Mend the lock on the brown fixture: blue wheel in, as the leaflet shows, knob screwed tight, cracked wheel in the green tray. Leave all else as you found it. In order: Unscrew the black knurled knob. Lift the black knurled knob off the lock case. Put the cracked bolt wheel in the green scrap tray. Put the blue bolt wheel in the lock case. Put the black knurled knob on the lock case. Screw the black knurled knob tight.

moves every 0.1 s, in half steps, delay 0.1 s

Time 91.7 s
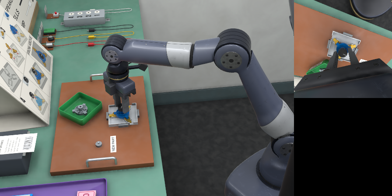C541 R471719490500600499579499439034e553652472

R501498502500380500500
R500498500500380500500
R502498499501380502500
R503498500501378502500
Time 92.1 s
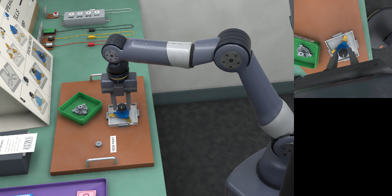C541 R471719491501600499597500524034e553652472

R503498500501380502500
R503498500500388500482
R503498500500428500500
hold
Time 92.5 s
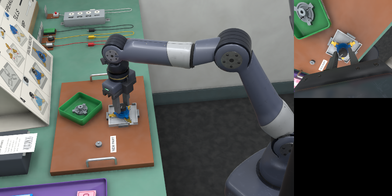C541 R471719490501600499547501588027e553652472

R501498502501496502500
hold
hold
R502500499500550500500
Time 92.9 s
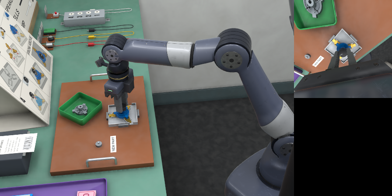C541 R471718491501600499543500590026e553652472

R502500499500600500500
R503500500500620500500
R503500500500620500500
R501500502500622500500
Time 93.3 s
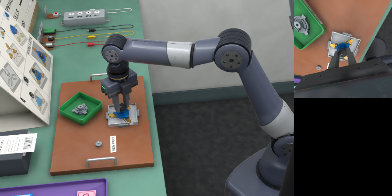C541 R471719490501600499585500552026e553652472

R501500502499620498500
R503500500499620498500
R503500500500620500500
R503500500500620500500
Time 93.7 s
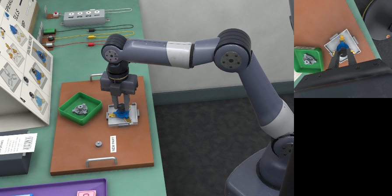C541 R471719491501600499594499465026e553652472

R503500500497620500500
R503500500497622500500
R503500500498620501500
R503500500498620501500
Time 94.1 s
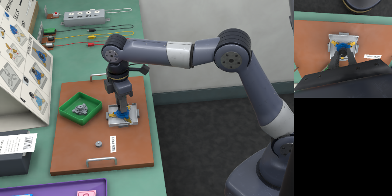C541 R471719491501600500521499402026e553652472

R503500500497622500500
R502500499497622500500
R502500499498620501500
R502500499498620501500
